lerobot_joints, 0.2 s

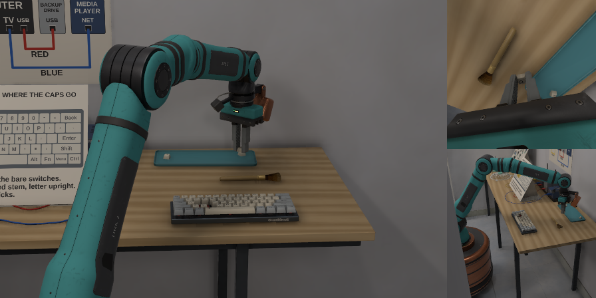R joints -19 27 77 0 76 14, 873 281 834, 1 0 -100, -10 100 0, 17. Base. Camera -563 -982 1486, 69 64 -33, 68 -73 1
{"j1.pos": -19.2, "j2.pos": 27.1, "j3.pos": 76.6, "j4.pos": -0.3, "j5.pos": 75.7, "j6.pos": 13.6, "grip.pos": 15, "forward.pos": 0.0, "left.pos": 0.0, "turn_left.pos": 0.0}

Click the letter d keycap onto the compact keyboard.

{"j1.pos": -18.6, "j2.pos": 20.9, "j3.pos": 85.0, "j4.pos": -0.2, "j5.pos": 74.0, "j6.pos": -14.8, "grip.pos": 9, "forward.pos": 0.0, "left.pos": 0.1, "turn_left.pos": 0.0}
